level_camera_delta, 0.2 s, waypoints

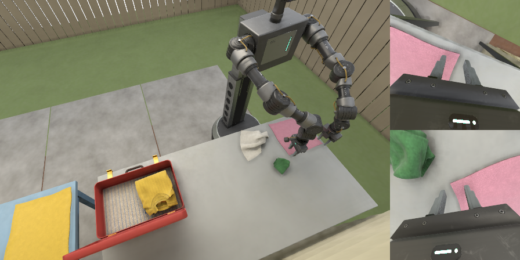R 591 1108 594, 0 100 0, -17 0 99, 44. L 811 1109 668, 0 100 0, 47 1 -88, 42. Base. Camera 1146, -2 82 57, 100 3 0

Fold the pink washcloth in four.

R499506500500499499500 L501504498500500500500 B500500500
